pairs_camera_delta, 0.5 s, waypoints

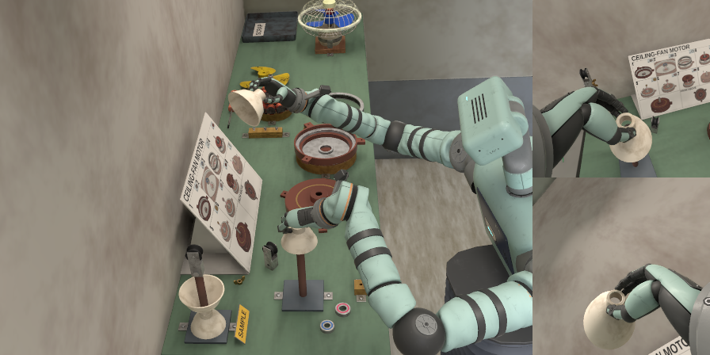R -12 -203 1656, -49 34 -80, -72 -68 15, 25, tips 13 21 104, 18 58 105, 4 58 105. L 72 107 1510, 1 32 95, 99 -12 3, 25, tips 12 -21 104, 18 -58 105, 4 -59 105. Base. Camera 1224, -8 -80 -60

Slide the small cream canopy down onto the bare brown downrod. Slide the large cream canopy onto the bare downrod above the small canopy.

R: position x=+0 y=+0 z=+0 grip=-14 thumb thumb_x=+2 thumb_y=+19 thumb_z=-6 index index_x=-1 index_y=-14 index_z=-4 middle middle_x=+0 middle_y=-5 middle_z=-1 | L: position x=+10 y=+92 z=+70 rotation rx=-2.1 ry=+0.1 rz=+0.1 grip=-14 thumb thumb_x=+2 thumb_y=-16 thumb_z=-4 index index_x=-1 index_y=+9 index_z=-2 middle middle_x=+0 middle_y=+6 middle_z=-2 | base forward=+0 left=+0 turn_left=+0.0
